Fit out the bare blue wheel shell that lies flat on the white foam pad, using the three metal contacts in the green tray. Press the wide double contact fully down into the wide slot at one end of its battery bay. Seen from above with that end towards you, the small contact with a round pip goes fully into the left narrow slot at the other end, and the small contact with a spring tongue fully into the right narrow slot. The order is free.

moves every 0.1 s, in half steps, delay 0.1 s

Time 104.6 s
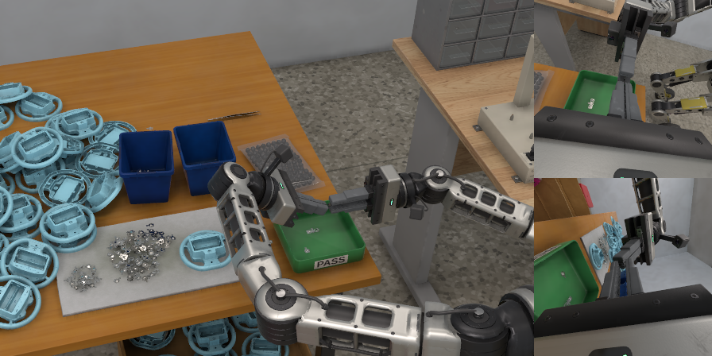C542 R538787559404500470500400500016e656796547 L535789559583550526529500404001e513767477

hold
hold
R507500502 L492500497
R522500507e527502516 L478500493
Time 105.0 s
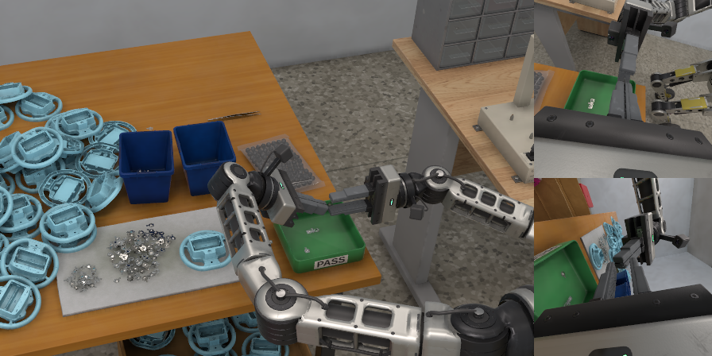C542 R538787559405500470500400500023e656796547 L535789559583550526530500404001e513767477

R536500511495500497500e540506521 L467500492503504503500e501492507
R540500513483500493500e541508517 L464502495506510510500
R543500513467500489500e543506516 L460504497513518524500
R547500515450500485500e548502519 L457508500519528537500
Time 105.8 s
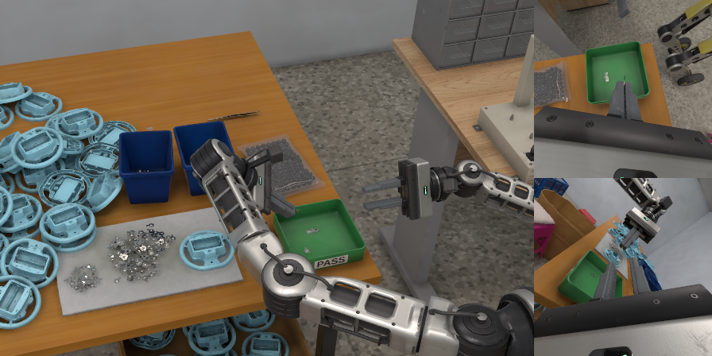C542 R558787565404500471483418555023e677798556 L517791558563577515490527404001e516760487

R549500516436500481500 L454508503524536546500
R550500515438498480500 L453508504525536547500
R550500515439500482500 L453508504525536547500
R550500515439500482500 L454508503524536546500
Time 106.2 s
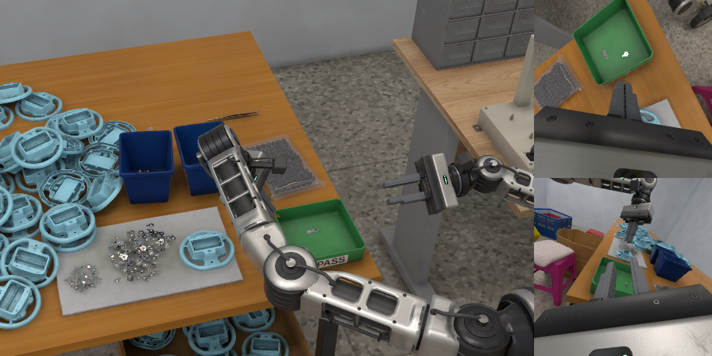C542 R567787568404500471474449582023e685796558 L508792558540590516459533415001e516758486

R549500516439500482500 L454508503524536546500
R549500516439500482500e548480509 L454508503524536546500
R538500510451500487500 L454506503524536546500
R518498505476500494500 L453508504525536544500
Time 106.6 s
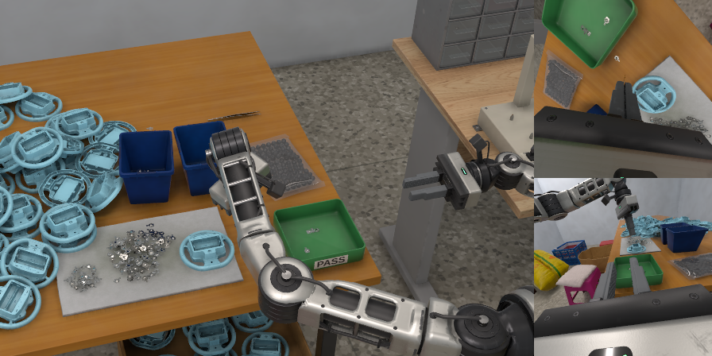C542 R577787572404500471471494596023e695793559 L498794559514596525428527436001e514758480

L454510503524536543500
L456510501524534543500
R500500500 L462514502520530538500
L470522502515522529500
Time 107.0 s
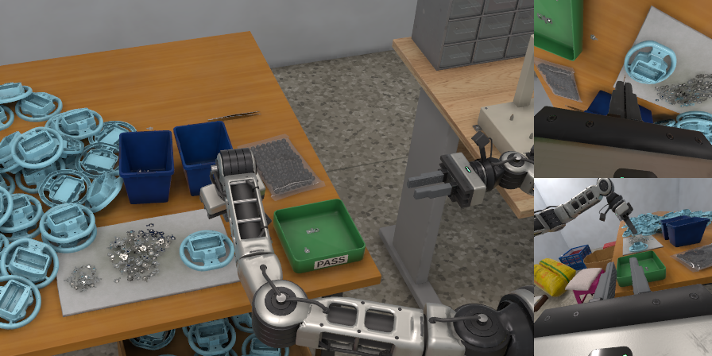C542 R579787572404500471471500596023e697793560 L488796559490590543407506464001e511761467

L483534502510514518500e496506474
L492544499505506509500e496504483
L497542500
L500526500
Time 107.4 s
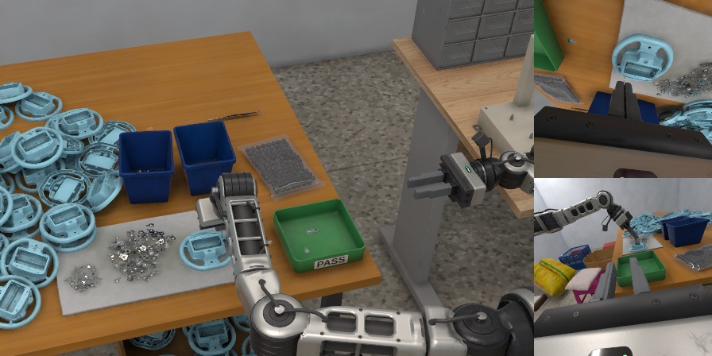C542 R579787572404500471471500596023e697792559 L485804559485587547404499470001e511762464

L500510500
hold
L500502500
hold
hold
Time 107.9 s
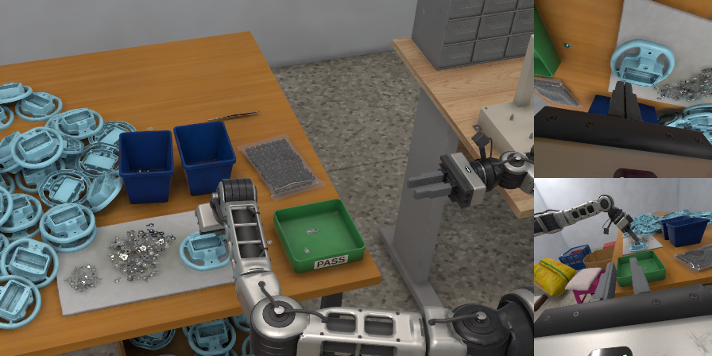C542 R579787572404500471471500596023e697793559 L485806560485587547405500470001e511763464

L500502500
L499506498502502499500
L499510498
L499510498
L501508502
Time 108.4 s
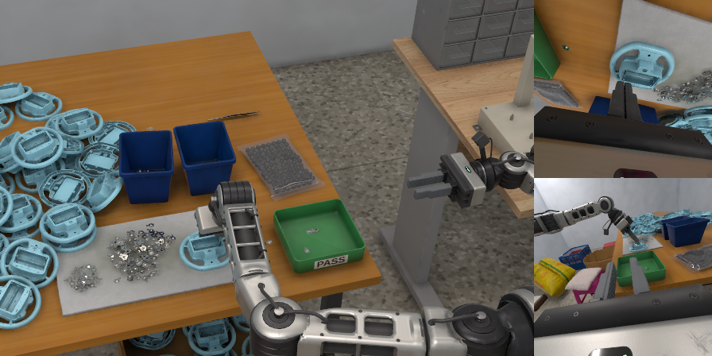C542 R579787572404500471471500596023e697793559 L485807559486587548404500471001e511763463

L501506502
L503504500
L503504500
L501506502
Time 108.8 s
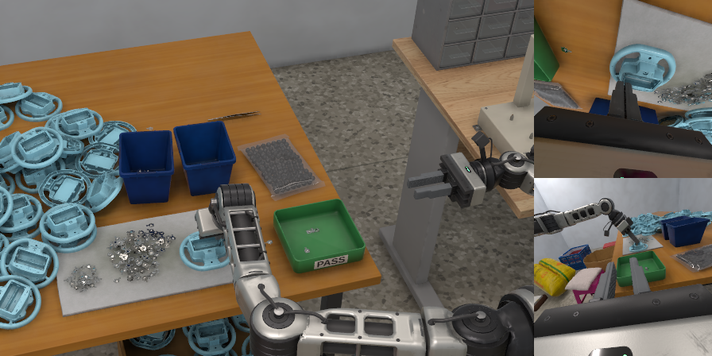C542 R579787572404500471471500596023e697793559 L485809559486586548404500471001e511763463

hold
L500502500
hold
hold
L500514500
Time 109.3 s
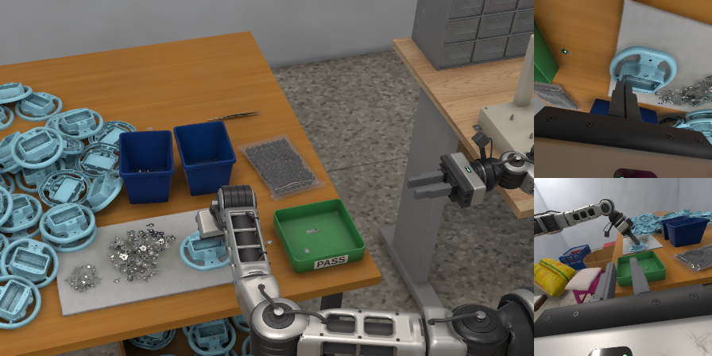C542 R579787572404500471471500596023e697793559 L485810560486586548404500471001e511763463

L500526500
L500518500
L499508498
L499502498
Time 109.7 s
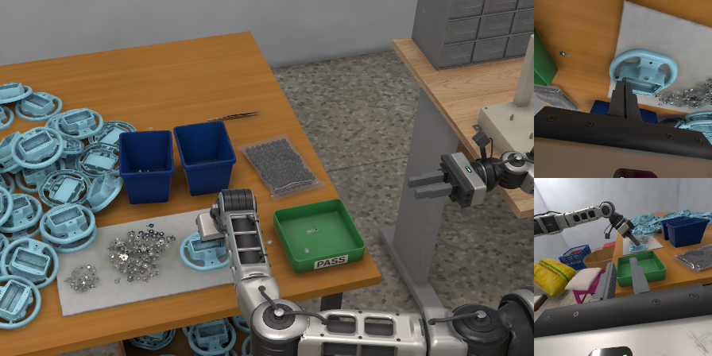C542 R579787572404500471471500596023e697793559 L485811560486586549404500471001e511764463

L499498498
L500498500
hold
hold
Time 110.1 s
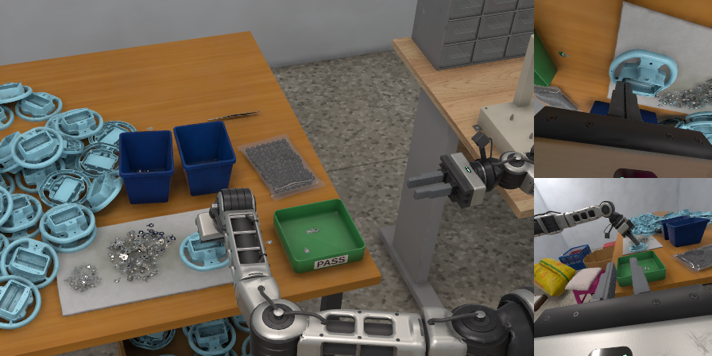C542 R579787572404500471471500596023e697793559 L485811559486586548404500471001e511764463

hold
hold
hold
hold
L500500500500500500512
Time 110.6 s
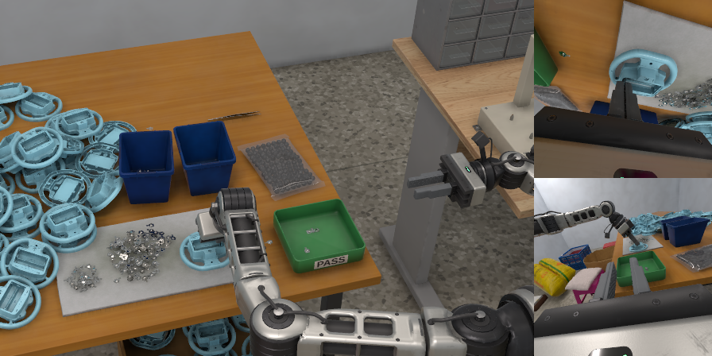C542 R579787572404500471471500596023e697793559 L485811560486587548404500471001e511764463

hold
hold
L500494500
L500490500500500500487
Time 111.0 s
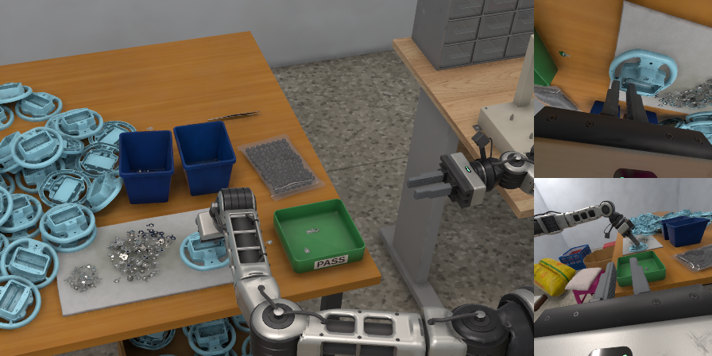C542 R579787572404500471471500596023e697793559 L485811560486587548404500471013e511764463

L500490500
hold
hold
hold
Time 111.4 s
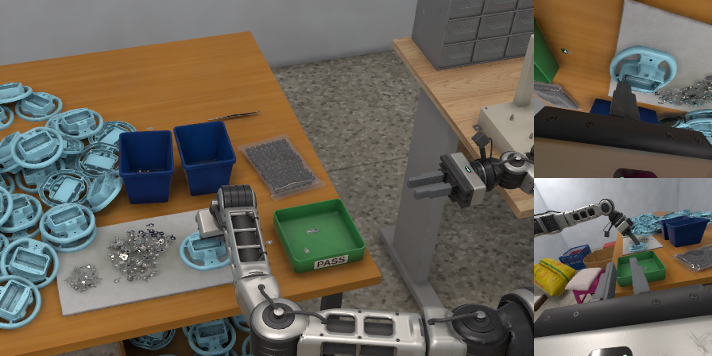C542 R579787572404500471471500596023e697793559 L485809560486586548404500471000e511764463

L500504500
L500508500
L500512500
L500512500
hold
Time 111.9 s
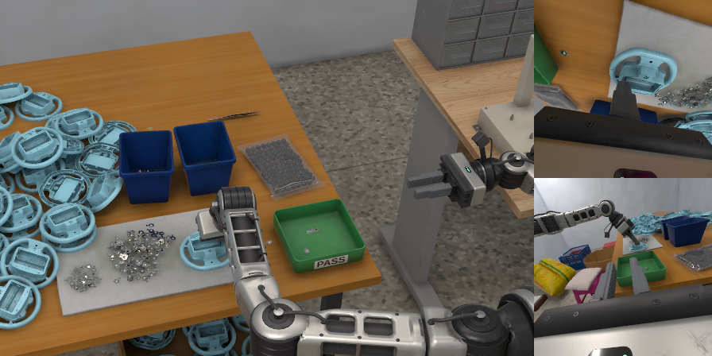C542 R579787572404500471471500596023e697793559 L485811560486586548404500471000e511764463

L500508500500500500500
hold
hold
L500498500
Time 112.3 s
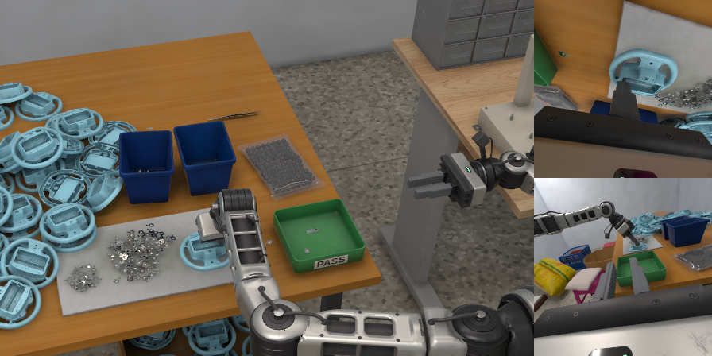C542 R579787572404500471471500596023e697793559 L485811560486586549404500471000e511764463

L503486500
L514462501496500498500
L534448502489500496510
L559454504479500494509
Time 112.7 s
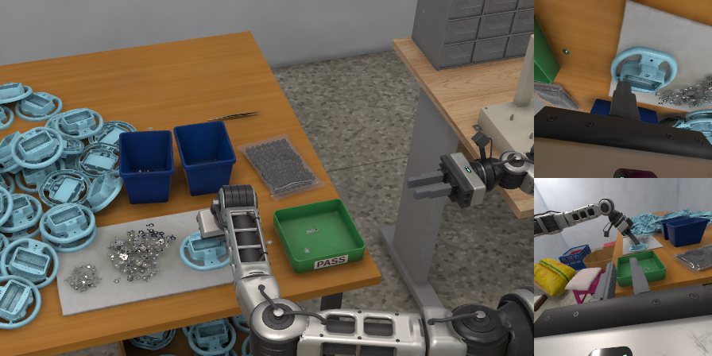C542 R579787572404500471471500596023e697793559 L487808560486587547404501471000e511763463

L582470506472500492506
L603484509465500491500e512478566
L616494508461500489512
L614502509461500489500
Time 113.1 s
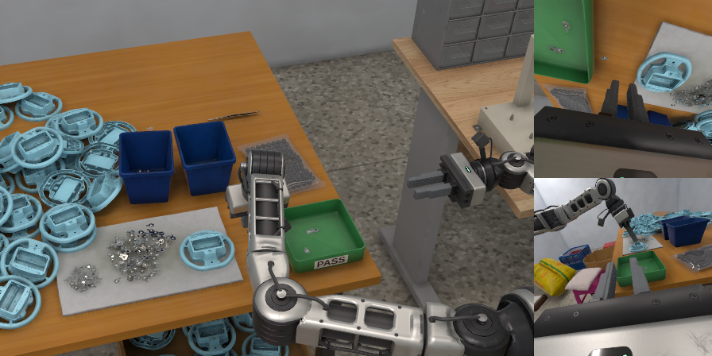C542 R579787572404500471471500596023e697793559 L507800561492596526404500471022e513759478

L602510507464500489500
L578522504474500491500
L552534502482500495500
L525548502
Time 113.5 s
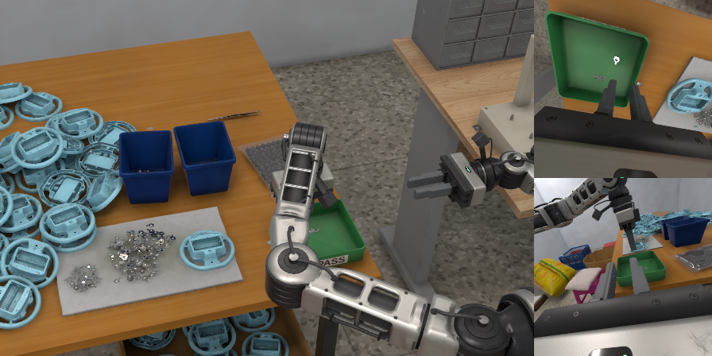C542 R579787572404500471471500596023e697793560 L526803562499600504404500471022e518759490

L507550502
L499532498
L499510498
hold
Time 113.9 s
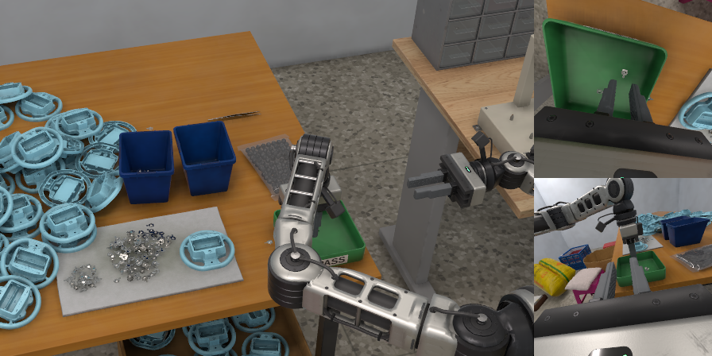C542 R579787572404500471471500596023e697793560 L528811562499600501404500471022e518762491

hold
L500522503
L500540503499498498500e500506500
L500538500e501506502
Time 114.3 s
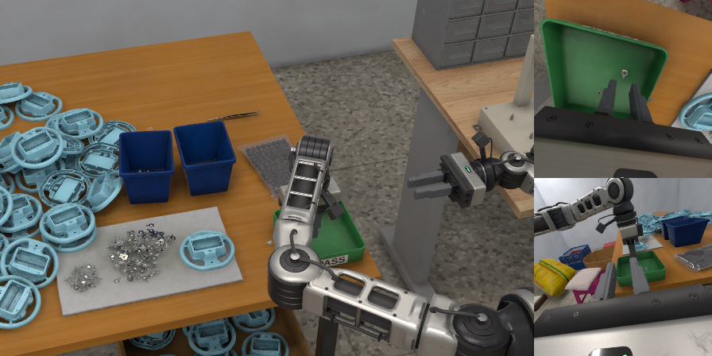C542 R579787572404500471471500596023e697793560 L528813563499600502404500471022e518762491

L500520500
L500510500
L498506501
hold
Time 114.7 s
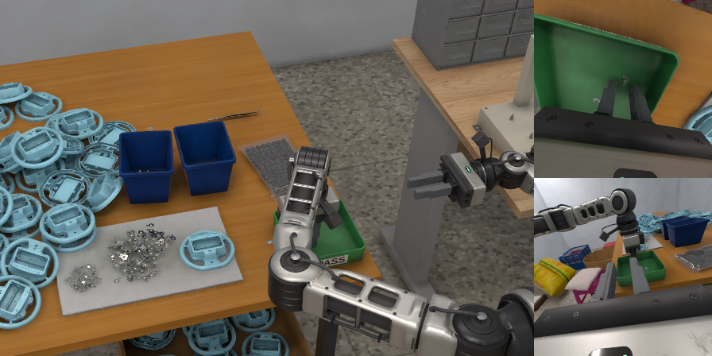C542 R579787572404500471471500596023e697793559 L528819563500600501405500470022e518764491

L500502500
L500502500500500500493
hold
hold
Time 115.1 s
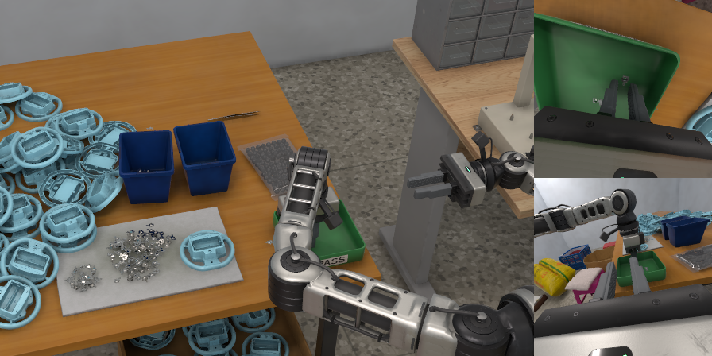C542 R579787572404500471471500596023e697793559 L528819563500600501405500470015e518764491

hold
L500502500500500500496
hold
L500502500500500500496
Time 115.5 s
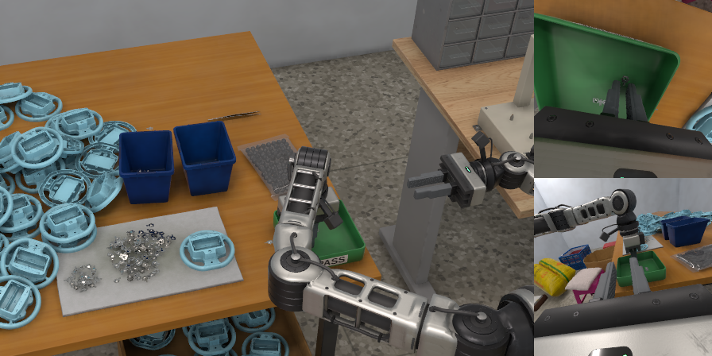C542 R579787572404500471471500596023e697793559 L528819563500600501405500470012e518764491

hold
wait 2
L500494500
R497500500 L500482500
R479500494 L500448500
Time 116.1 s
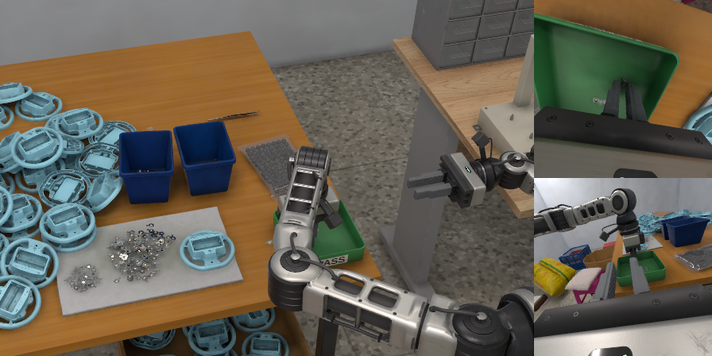C542 R579787572404500471471500596023e697793559 L528818563500600501405500470011e518763491

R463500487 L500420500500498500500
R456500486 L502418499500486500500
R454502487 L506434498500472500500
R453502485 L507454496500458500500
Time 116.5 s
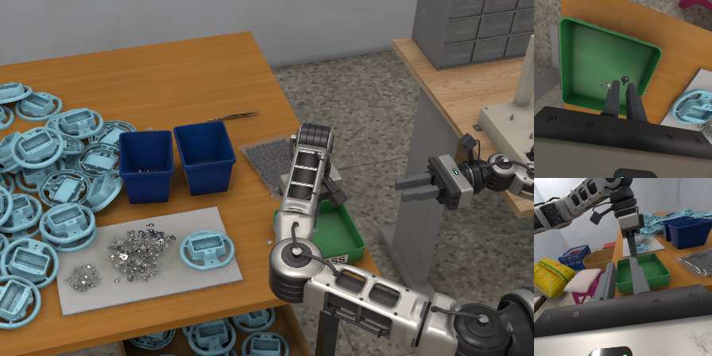C542 R571787569404500471471500596023e692793560 L528803563500600501407500463012e518759491

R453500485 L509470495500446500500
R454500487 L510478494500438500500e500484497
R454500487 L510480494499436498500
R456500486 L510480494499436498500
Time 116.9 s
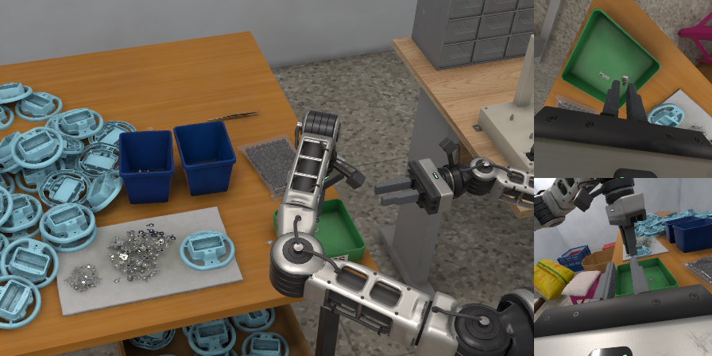C542 R561787566404500471471500596023e683792559 L530796561499600501430500429012e518756491

R453500485 L509482495500436500500
R453500485 L509482492500436500500
R456502486 L509480492499436498500
R457502487 L510480494499434498500
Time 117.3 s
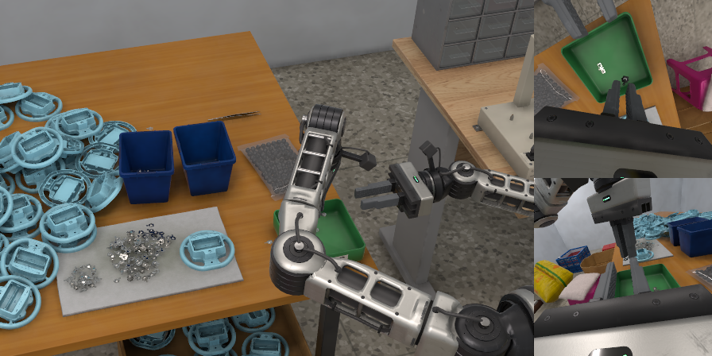C542 R549787563404500471471500596023e671791557 L532791560500600500476500403011e518754491

R460500487 L510480494500434500500
R464500489 L510482494500436500500e500488497
R471500491 L509482495500440500500e502484499
R475500493 L506490498500462500500
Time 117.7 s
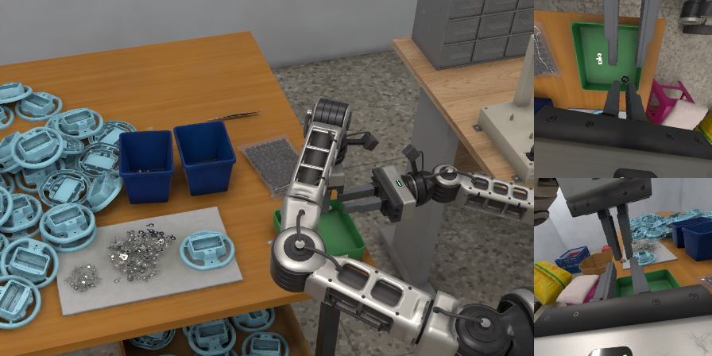C542 R542787561404500471471500596023e664791555 L534788558500600500518500402011e519752491

R479500494 L502496499
R486500496
L500500500500500500500
hold
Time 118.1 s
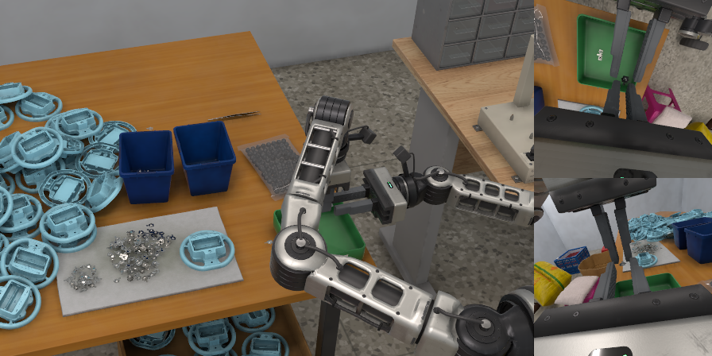C542 R539787559404500471471500596023e660790553 L535787558500600500529500404011e519751491

hold
R499498498
R496498498
R495498497
hold
